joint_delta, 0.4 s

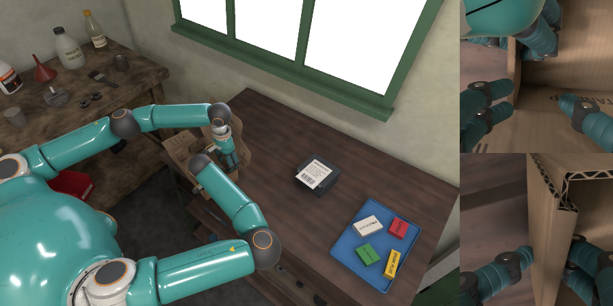R joints 97 60 -68 116 64 -81 1, 540 -113 860, 41 6 -91, 17 98 14, 5, tips 0 -10 144, 12 13 146, -12 12 147. L joints 121 14 -69 45 88 -95 -45, 586 -93 924, 3 -1 -100, 19 98 -1, 39, tips 0 29 145, 12 -28 146, -12 -28 146. Torso joints 396. Base. Camera 111 -556 1735, 48 45 -75, 64 -76 -4

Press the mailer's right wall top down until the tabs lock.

R500500500502499499501495t500508496i500497498m500494497 L500500500500500500500501t500501500i500500500m500500500
